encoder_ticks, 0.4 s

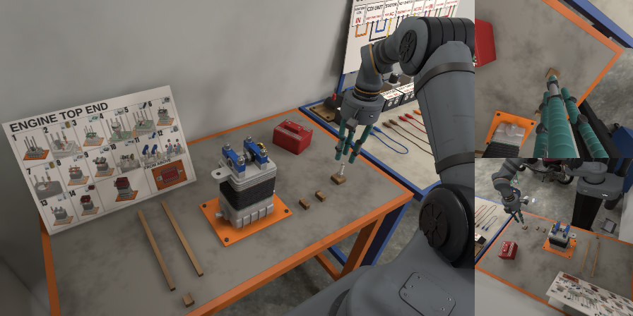R joints 79 -46 55 70 -17 65 -32, 482 -404 103, 0 1 -100, -33 -95 -1, 30. Torso joints 790. Base. Camera 36 242 684, 65 -39 -65, -50 -87 2
2943,1527,2673,2846,1853,2788,1685,30,790,0,0,2048

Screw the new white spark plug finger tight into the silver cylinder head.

2956,1511,2677,2862,1860,2754,1702,30,790,0,0,2048
